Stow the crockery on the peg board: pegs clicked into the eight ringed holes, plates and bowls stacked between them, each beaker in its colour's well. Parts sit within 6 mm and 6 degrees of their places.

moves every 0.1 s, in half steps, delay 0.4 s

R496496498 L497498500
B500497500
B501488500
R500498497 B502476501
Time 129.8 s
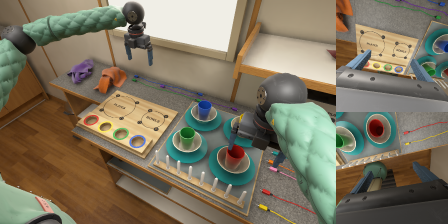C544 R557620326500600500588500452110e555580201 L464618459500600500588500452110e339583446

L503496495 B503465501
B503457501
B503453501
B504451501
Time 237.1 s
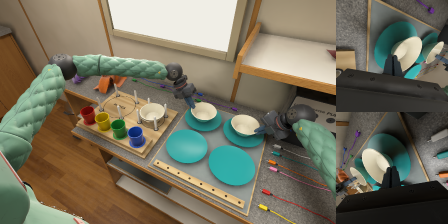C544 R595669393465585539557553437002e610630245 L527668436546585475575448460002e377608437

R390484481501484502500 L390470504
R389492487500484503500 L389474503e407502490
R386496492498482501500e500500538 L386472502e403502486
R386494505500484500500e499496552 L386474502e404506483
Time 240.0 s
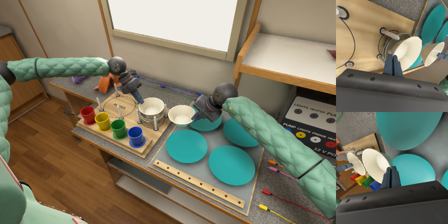C544 R526661403454585525575552459002e606626276 L463668437547584474574446460002e313612426

R411466505 L499496498
R408470533e474484585 L491486502
R415474557e465482600 L482472510
R423478570 L465450518
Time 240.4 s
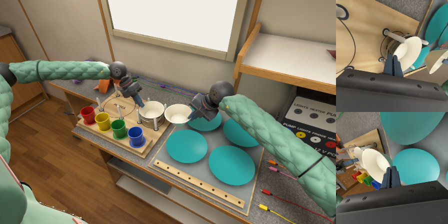C544 R518656400454585525575552459002e606622279 L463672437547584473574446460002e313613426

R436484573501500502500 L451438525
R448494563 L448440524
R462510549 L454458522
R477542529e482524538 L473486511
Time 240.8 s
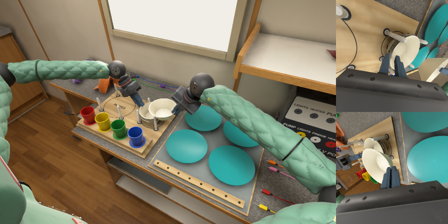C544 R498651411454585525575552459002e599618297 L459667439547584473574446460015e310612424

R487568519e486536530 L487504506
R496566508e493536516
R498546501 L500502500
R499520496 L500498497
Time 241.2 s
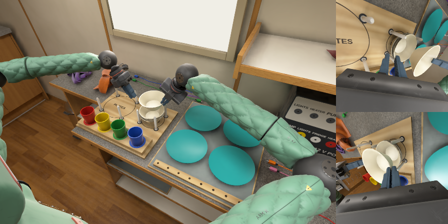C544 R489654422454585525575553459002e593619309 L450659444548584473574445461015e303612421

hold
hold
hold
hold
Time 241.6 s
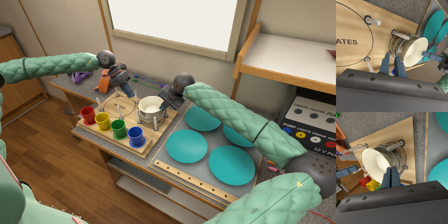C544 R488664423454585525574553459002e593624311 L449661445548584473574445461015e302612420

hold
L502496496
hold
hold
hold
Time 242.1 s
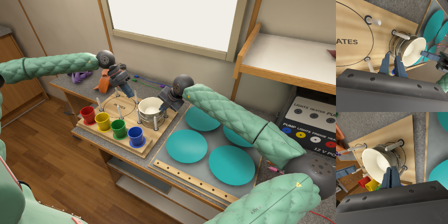C544 R488665423454585525575553459002e593624311 L449661445548584473574445461015e302612420

R503508497503500503500
R503518497504500505500 L502494496
R503524497 L503486495
R502520499501500502512 L508476491e516488507
R500514497 L521470478
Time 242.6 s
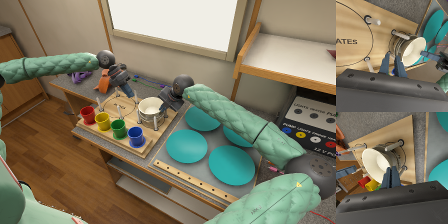C544 R488665423453585526574553460002e593624310 L449660444548584473574445460015e302612420

R500500497 L537468463501500502500
R508484494 L549478450502500506500
R515468490 L557486440506500511529e566472527
R520454486 L562498434510500515500e582458528
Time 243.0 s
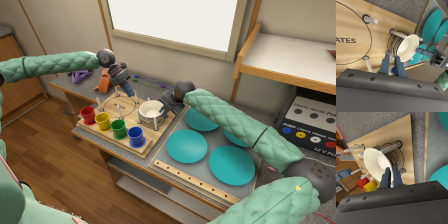C544 R488670423452584526574555460014e593628310 L452656442548584473574445460015e304610421

R520446481 L562502437512500521500
R531452465 L561508435512500521500
R547466447497500497529 L560510438511500520500
R563486431491500486500e524478447 L562512434511500517500e607462521
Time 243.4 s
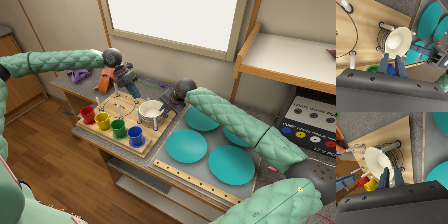C544 R491664421452584527573555460014e595626307 L464655430540589478578454458044e315603425

R569498423485500476500e517464455 L562512434510502515500e609462517
R572508418483500470500e516468453 L561512435510502515500e609468514
R577514417483500470500e517478448 L559514439508500516500e617470511
R580518414484498471500e517484445 L559518439511500520500
